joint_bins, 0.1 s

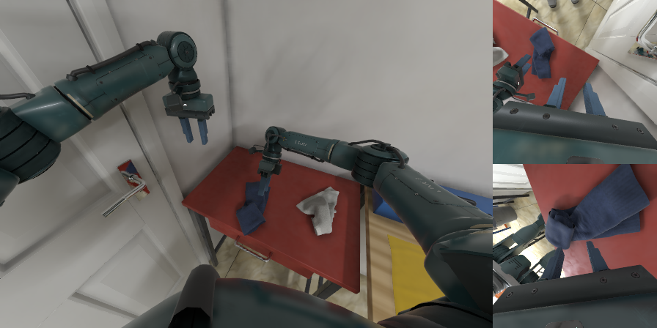R joints 72 29 -85 59 -77 91 -23, 505 -174 889, -37 28 -89, 69 -56 -46, 44. L joints 96 8 -77 63 89 -105 30, 539 28 1124, 0 0 -100, 43 90 0, 34. Torso joints 442. Base. Camera 112 -19 1379, 74 -17 -65, -22 -98 0

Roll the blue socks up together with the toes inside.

131 130 121 152 112 118 169 102 128 128 128 127 128 128 127 79 128 128 128 128
